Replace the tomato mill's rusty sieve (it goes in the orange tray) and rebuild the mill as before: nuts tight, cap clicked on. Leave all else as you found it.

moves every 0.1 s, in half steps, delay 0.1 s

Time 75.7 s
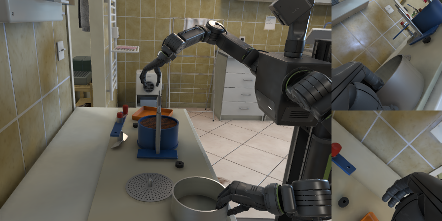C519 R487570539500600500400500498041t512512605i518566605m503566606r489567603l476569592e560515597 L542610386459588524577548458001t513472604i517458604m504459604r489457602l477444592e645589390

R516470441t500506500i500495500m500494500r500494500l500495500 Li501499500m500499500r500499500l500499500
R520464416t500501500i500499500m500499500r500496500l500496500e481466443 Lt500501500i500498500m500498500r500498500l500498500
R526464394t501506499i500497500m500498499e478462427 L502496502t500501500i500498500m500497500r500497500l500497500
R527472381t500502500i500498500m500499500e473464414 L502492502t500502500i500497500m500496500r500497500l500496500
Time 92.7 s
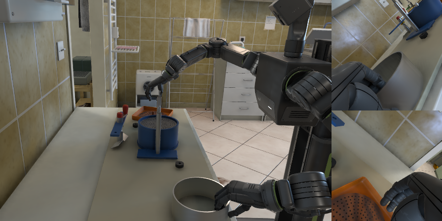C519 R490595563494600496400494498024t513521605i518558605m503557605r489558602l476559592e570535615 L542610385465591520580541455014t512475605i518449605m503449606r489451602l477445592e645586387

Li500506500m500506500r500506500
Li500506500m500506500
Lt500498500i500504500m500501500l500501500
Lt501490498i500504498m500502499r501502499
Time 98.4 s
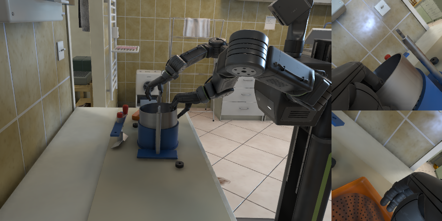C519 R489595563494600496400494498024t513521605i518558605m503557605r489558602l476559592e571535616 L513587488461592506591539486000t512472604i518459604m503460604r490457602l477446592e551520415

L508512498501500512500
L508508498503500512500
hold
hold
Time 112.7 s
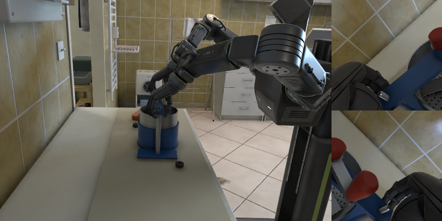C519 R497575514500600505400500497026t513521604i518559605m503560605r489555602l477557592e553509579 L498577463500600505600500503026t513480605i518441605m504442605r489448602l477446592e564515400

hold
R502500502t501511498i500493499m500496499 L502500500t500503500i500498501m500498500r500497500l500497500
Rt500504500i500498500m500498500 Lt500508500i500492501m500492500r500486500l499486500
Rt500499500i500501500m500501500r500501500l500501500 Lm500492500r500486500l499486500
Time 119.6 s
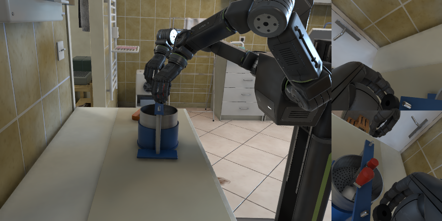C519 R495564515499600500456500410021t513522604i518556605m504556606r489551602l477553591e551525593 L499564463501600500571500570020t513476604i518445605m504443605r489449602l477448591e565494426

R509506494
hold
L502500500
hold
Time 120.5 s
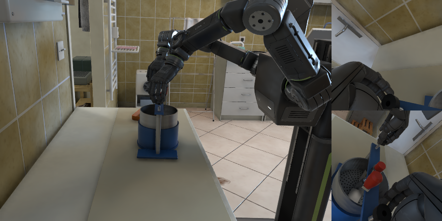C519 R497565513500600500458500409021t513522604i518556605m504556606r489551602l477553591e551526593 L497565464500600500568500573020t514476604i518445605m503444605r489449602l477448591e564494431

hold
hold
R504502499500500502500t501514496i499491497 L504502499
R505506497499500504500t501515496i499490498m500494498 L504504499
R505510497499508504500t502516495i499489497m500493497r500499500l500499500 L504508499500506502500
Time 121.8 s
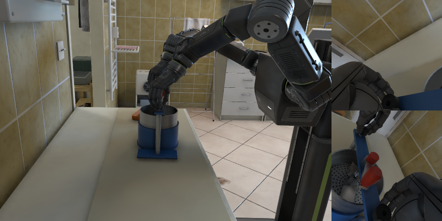C519 R497570513499600500430499428020t514523604i518556605m503555605r489550602l476552591e554520593 L498570464500600500589500546020t514476604i518445605m503444605r489449602l477448591e564498421

R504502499500594500500 L502502500500592500500
R502500500498612500500 L503500497500612502500t500485495i500509497m501506498
R502500500498620502500e490446418 L502500498500620502500t500484495
R502500500498624502500e488448400 L502500500500624502500
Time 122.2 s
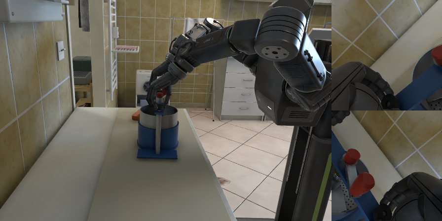C519 R497570513500600501404500473020t512523604i518556605m503556605r489550602l476552591e554512587 L498570464501600500600499496019t514476604i518445605m503444605r489449602l477448591e565507406

R502500500498624502500e495438376 L500500500500624502500
R502500502498626502500e504438362 L500500498502624502500
R502500502500620502500e507452363 L498498498502616502500
R502500502500586502500 L498498500505584503500
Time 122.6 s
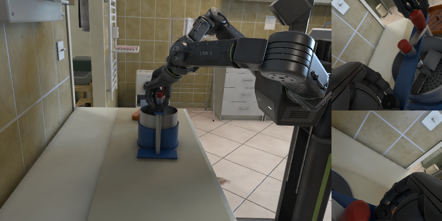C519 R497570513499600500409499542020t513523604i518557605m503556605r489550602l476552591e554503569 L498570464501600499573499432019t514476604i518445605m503444605r489449602l477448591e567518396

R504500501502548502500 L498498502504548501500t498483495
hold
hold
hold
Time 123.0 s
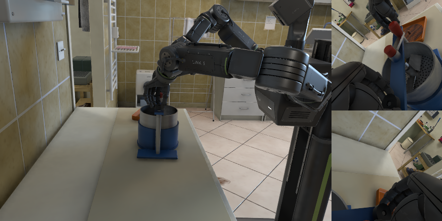C519 R497570513498600501425498566020t513523604i518557605m503556605r489550602l476552591e554499557 L498570464500600500551500414019t516477604i518445605m503445605r489449602l477448591e565525394

Lt496483494
hold
R503500503t500508498i500494498m500497499 Lt498491497i500504499m500502499
R503500503498496498500t499500500i500499500m500499500 L500498500500496500500t501500500i500501500m500501500
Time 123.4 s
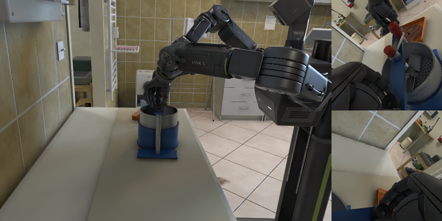C519 R497570513498600501425497566020t513523604i518557605m503556605r489550602l476552591e554499557 L498570464500600500551500414020t515477604i518445605m503445605r489449602l477448591e565525394

R501500504500470498500t500499500i500501500m500501500r500501500l500501500e504496526 L500500500500470500500t501501500i500499500m500499500r500499500l500499500
R501500504500428498500t500499500i500502500m500502500r500502500l500502500 L500500500500426500500t500501500i500498500m500498500r500498500l500498500
R501500504502390500500t500498500i500502500m500503500r500503500l500503500 L502500502500388500500t499502500i500498500m500498500r500497500l500497500
R503500503502366500500t500498500i500503500m500503500r500504500l500504500e514522620 L505498503500368500500t499503500i500498500m500497500r500496500l500496500e510430535
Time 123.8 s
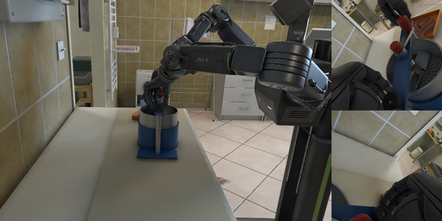C519 R497570513499600501412499548025t513521605i518559605m503558605r489551602l476553591e555499561 L498571463500600500570500428024t516479604i519442605m503443605r489448602l477446591e566523394

R505498503502356500500t499495500i500504500m500504500r500510500l500510500 L503496505500360502500t498505500i499496500m500495500r500491500l500490500
R505498503502354500500t499495500r500510500l500510500 L501494504500354502500i499495500r500490500l500491500
R502498502500354500500t499497500 L498494502501352504500t498503500i499497500r500493500e462436598
R498496502498354500500t500499500 L498496500499352504500e462432623
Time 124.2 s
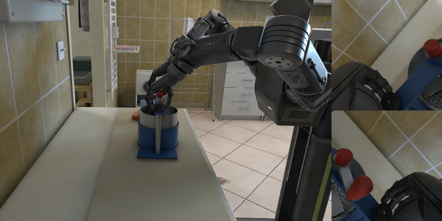C519 R497571513500600502405501470034t513516605i518563605m503562605r489561602l476563592e557504580 L498570464502600500600498499033t514483604i518437605m503438605r489438602l476437592e566511401

R497496503498368502500t500507500i500494500m500495500r500495500l501494500 L500498502498368502500t498494500i500505500m500505500r500506500l500506500e471428638
R498496502497394503500 L502496500497394503500t499494500m500505500r500506500l500506500e483438627
R500496502497428503500t500506500i500494500m500495500r500495500l500494500 L504494499498428502500i500505500m500505500r500506500l500506500
Ri499498500m500499500r500494500l500495500 L504496499t500496500i500505500m500504500r500503500
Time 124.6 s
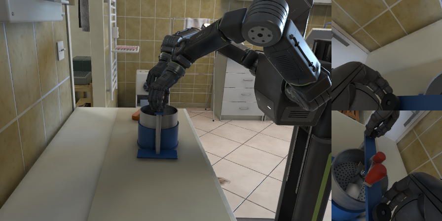C519 R497570513499600502447501415024t513521605i518558606m503558605r489558602l477559592e554519592 L498570464500600501576500564026t513479604i518441605m503442605r489442602l476441592e561500421

R502498498498510500500t501507498i499495498m500499499 L504498499500510500500t500495499i500503499m500501500r500504500l500503500
R503498497498566500500t501515495i499491497m501498498 L504500499498566498500t501490497i500505498m500502499
R504498499498610500500t501518494i500489497m501496499e530404461 L504500499498610500500t501487496i500506498m500503498e520546389
R503498497498634502500 L503498497500634500500e525574361
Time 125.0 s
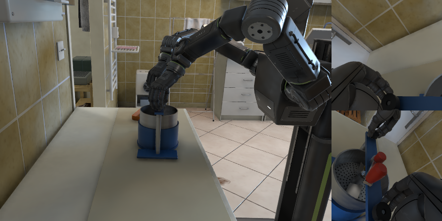C519 R497571514499600501438500421020t512524604i517558605m503556604r489553602l477555592e554520592 L498570464500600500583500556021t513477604i518443605m503443605r489446602l476444592e562498423

R502498498498642502500t503516495i500488497m500496499r500499500l500499500e514410415 L503498495500644502500t500487496i499507498m500505498
R500496498497644505500i499488497m500495498 L501498496500646502500t501486496i499508498
R500496500497646505500t506516495 L502498498500646502500i499509498
R500496500499646504500m500496499e485462370 L500498498503646503500t500484495i500510498m501506499r500501500l501502500
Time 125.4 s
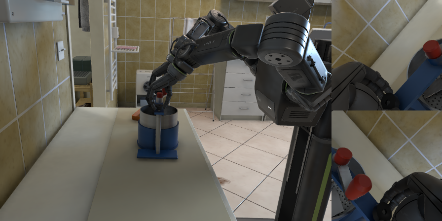C519 R497571513500600501401500489019t511524604i518557605m504556604r489552602l477554591e557504581 L498570464501600499598498479020t514475604i517443605m503443605r489447602l476445592e566510402

R500496500499632504500t502509498i500494499m500498500 L498498498503630503500t500492498i500505499m501503499l500501500
R500496500501608504500t499501500i501500500m500501500 L498498498505606503500t500501500i500500499m500500499r500499500l500499500
R500498500500572502500t499500500i500502500m500502500r500501500l500501500e492498428 L498498500505572503500t500501500i500499500m500499500
Rt500500499m500502500r500502500l500502500 L500498502502538502500t499501500i500498500m500498500r500497500l500497500
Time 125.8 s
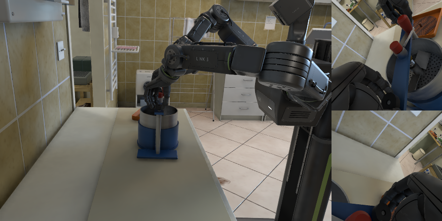C519 R497570513498600500418499557022t510522604i519557605m503556605r489552602l477554591e555499562 L498570463500600499561499421022t515477604i518442605m503442604r489447602l477445592e566523394

R502498502502488500500t501500499i500503500m500503500r500503500l500503500 L500498502502488500500t498501499i500498500m500497500r500497500l500497500
R502498502502434500500t501499500i500503500m500503500r500504500l500504500 L503498503500434500500t498502500i500497500m500496500r500496500l500496500e516454507
R503498503502390500500t502495500i500503500m500504500r500509500l500509500 L503498503500390500500m500498500
R505498503502366500500t503495501r500508500 L505496505500368500500
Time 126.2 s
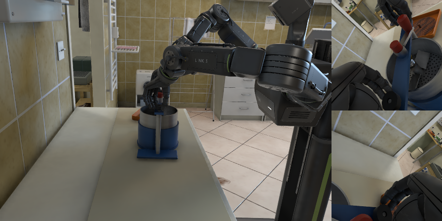C519 R496570513499600501412499547027t510520604i518561605m503559605r489556602l477558592e555499561 L498571463500600500569499428028t514479604i518439605m503439605r489443602l477441592e566524394

R505498503502358500500t503496500m500503500e509542625 L503496505502358502500t500503500r500497500l500496500e491432553
R504500501502354500500t502499500 L500496502500354502500m500499500r500494500l500495500
R502500502500354500500m500501501 L498496500501354504500t499503500i500499500r500495500e462440598
R500498502500354500500 L498496500499354504500e460432626
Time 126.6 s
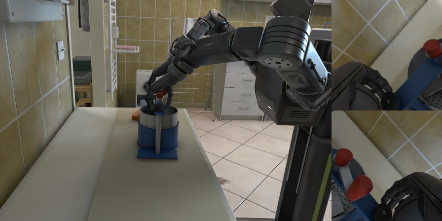C519 R497571513500600502405501469034t513516604i518562605m503563605r489563602l477564592e557504580 L498571463502600501600498499031t513482604i518439605m503438605r489438603l476436592e566512401

R499496504498368502500t500505500i499495500m500496500r500495500l500494500 L500496502497368503500t499496501i500504501m500504501r500506500l500505500e471426638
R499496504497394503500m500495500 L502496502497394503500i500504501r500506500e482438629
R500498502496428501500i500495500m500495500r500495500l500495500 L504496499497428503500t500495500i500505500m500504500r500506500l500505500
Rt500503500i500499500m500495500r500496500l500497500 Lt500498500i500502500m500501500r500504500l500504500
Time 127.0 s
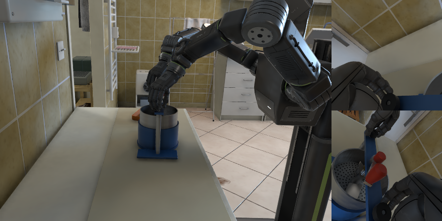C519 R497570514498600502447501415026t513520604i517559606m503559605r489559602l477559592e554518592 L498571464500600501577500564026t513480605i518441606m503441605r489442603l476440592e561500420

R502498498498512500500t500503501 L503498497500510500500t500493498i500504499m500502499r500505500l500506500
R503498497498566500500t500501500i500497499m500500499r500495500l500496500 L503498497500566498500t501488497i499507498m500503499
R505498497498610502500t500506498i500494498m500499499l500496500e531404462 L504498499500610498500t501491498i499505499e520546389
R505498497498632502500t501511497i500491498m500498499 L504498499500634500500t500490498i499506499e523576362
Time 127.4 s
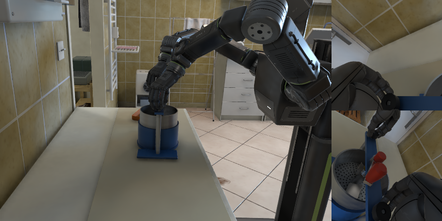C519 R497571514499600501438500421023t513522605i518558605m503556605r489554602l477556592e554520592 L498570464500600500583500556021t513477604i518443605m503443605r489447603l476446592e562499423

R502496498497642503500t501514496i499490498m500496499e514410417 L503498497500644502500t500489497i500507498m501503499
R500496500497646505500t503515496i499489498m500495499 L503498495501646504500t500488496i500509498m501504499
R500496500497646505500t504515495i499489497 L502498498501646504500t500486495i500509497
R500496500499646504500t504517495i500487497m500494499r500498500l500498500e485462368 L500498498501646504500t500484495i499510497m500505499
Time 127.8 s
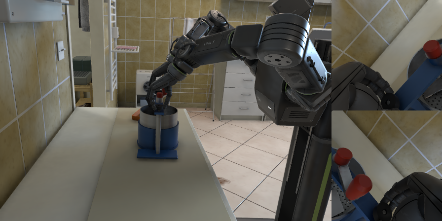C519 R497571513500600501401500490020t512524604i518557606m503556605r489552602l477553592e557504581 L498571464501600499598498479020t513476604i518443605m504442605r489448603l476446592e566510402

R500496500499632504500t501509498i500494499m500497499r500499500l500499500 L500496498503632503500t500492498i500505499m500503499
R502496500501608504500t499501500i500501500m500501500r500501500l500501500e489488394 L498496498505608503500t501500500i500500501m500501500
R502496500500572502500t499500500i499502500m500502500r500502500l500502500 L498496500505572503500t500501500i500499500m500499500r500499500l500499500
Rt500500499i500503500m500503500r500503500l500503500 Lt499501500i500498500m500498500r500498500l500498500
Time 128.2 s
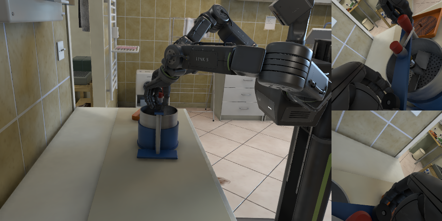C519 R497571513498600500418499557022t511521604i518557606m503556605r489552602l477553592e555499562 L498570463500600499561499421022t515477604i518442606m503442605r489448603l476446592e566523394

R503498503502488500500t501499500i500503500m500503500r500503500l500503500 L500498502500490502500t498502500m500497500r500497500l500497500
R503500503502434500500t501498500i500503500m500503500r500504500l500504500 L502500502500434500500t499502500i500497500m500496500r500496500l500496500e516456507
R503500503502390500500t502496500i500504500m500504500r500509500l500509500 L503500503500392500500t498505500i500496500m500496500r500491500l500491500
R505498503502366500500t502496500i500502500m500504500e514522618 L505496505500368500500m500498500
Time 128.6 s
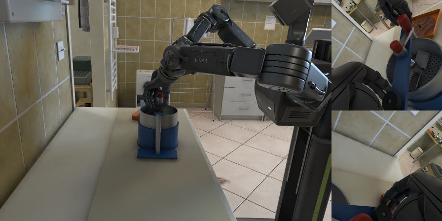C519 R497571513499600501412498547028t511519604i518561606m503559605r489556602l477557592e555499561 L498571463500600499570499428028t514480605i518439606m503439605r489444603l476442592e566524394

R505498503502358500500 L503496505500358502500e491432553
R504498501502354500500 L500496502501354504500
R502498502500354500500 L498496500501354504500e462444595
R498498502500354500500 L498496500499354504500e459434622
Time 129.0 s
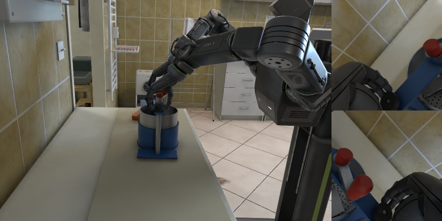C519 R497571513500600502405501469034t513516604i518563606m503563605r489563602l476564592e557504580 L498571464502600500600498499034t513484605i518437606m503437605r489437603l476436592e566512401

R497496503497378503500 L500496502499378504500e472436621
R498496502497422503500 L502494502497422503500
hold
hold
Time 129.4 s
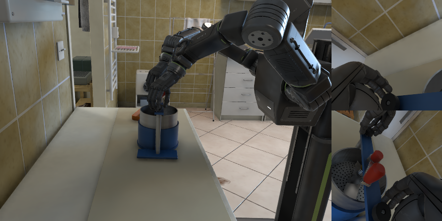C519 R497570514499600501441500420034t513516604i518563606m503563605r489563602l476564592e554518592 L498570464500600500582500558034t513484605i518437606m503437605r489437603l476436592e561502418

L503500497500496500500
hold
hold
hold
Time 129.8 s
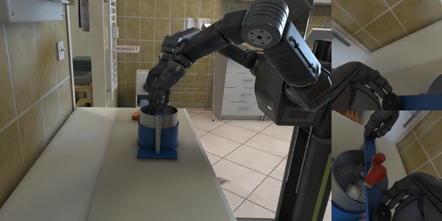C519 R497570513499600501443500418034t513516604i518563606m503563605r489563602l476564592e554519592 L498570464500600500580500561034t513484605i518437606m503437605r489437603l476436592e561501420

hold
R502498500500480500500t500505500i500494500m501495500r500495500l500495500 L504498499500482500500t500494500i500506500m500505500r500506500l501505500e499484531
R502498500500464500500 L502498500500466500500e500472555
R502500502500468500500t500505500i500493500m500495500r500495500l500495500 L502498500500468500500t500494500i500506500m500505500r500506500l500505500
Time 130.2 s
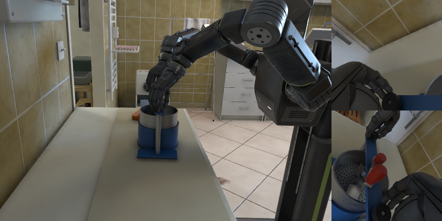C519 R497570513498600501447500415029t513518604i518560606m503560605r489560602l476562592e554519592 L498570464500600500577500564029t513481605i518440606m503440605r489440603l477438592e561501421

R500500502500490500500t500504500m500496500r500496500l500496500 L500498502500490500500t500499500i500502500m500499500r500505499l500505500
R502500500500542500500t500499500m499500500r500496500l500496500 L502498500500540500500t500495499i499505499m500501500r500505500l500505500e514498472
R504500499500590500500t500506498i500493498m500499499r500494500l501494500 L504500499500590500500t501490497i499507498m500502499r500503500e519530410
R506498499498624502500t501514496i499490497m500498499 L506498499500624500500e518572361
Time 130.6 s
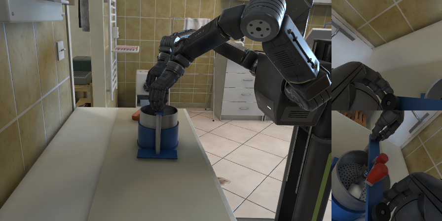C519 R497571513499600501445501417024t513521604i518557606m503557605r489555602l476556592e553521592 L498570464500600500578500562023t513478604i518443606m503442605r489446602l477444592e562498425

R504498499497638503500t502518495i499487496m500496499 L505498497500640502500t500489497i500506498m500502499
R502496498497644505500e503428413 L503498495500644502500t500489497i500508498m500503499
R500496500497646505500i499485496m500495499r500498500l500499500 L501498496501646504500t500488496i500509497m500504499
R500496500499646504500t504516495e483460379 L500498498501646504500t500486495i500510497
